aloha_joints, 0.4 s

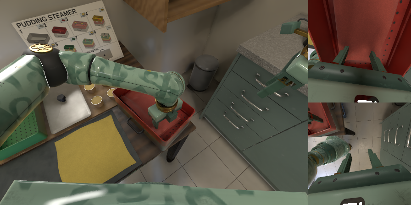R joints 81 75 -64 124 128 -111 40, 404 -316 1040, 11 13 -99, 70 -71 -1, 50. L joints 85 7 -103 98 103 -93 158, 378 -27 854, 0 0 -100, 59 -80 -1, 64. Torso joints 328. Base. Head 2 57. Camera 140 2 1351, 55 2 -84, 4 -100 0
[1.478, 0.127, -1.804, 1.712, 1.799, -1.617, 2.757, 0.58, 1.413, 1.306, -1.115, 2.172, 2.236, -1.937, 0.702, 0.45, 0.328, 0.000, 0.000, 0.000, 0.036, 0.993]

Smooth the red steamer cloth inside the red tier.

[1.470, 0.099, -1.793, 1.671, 1.806, -1.627, 2.746, 0.58, 1.413, 1.306, -1.115, 2.172, 2.236, -1.937, 0.702, 0.45, 0.328, 0.000, 0.000, 0.000, 0.037, 0.993]
